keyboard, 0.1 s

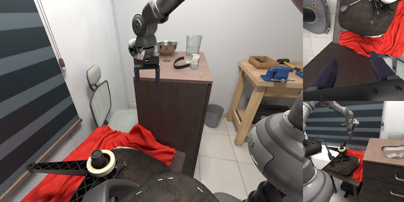R -26 260 558, -1 100 0, -100 -1 -1, 72. Camera 1434, -2 53 85, 100 4 0

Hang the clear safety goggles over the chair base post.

> d14 r9 w16
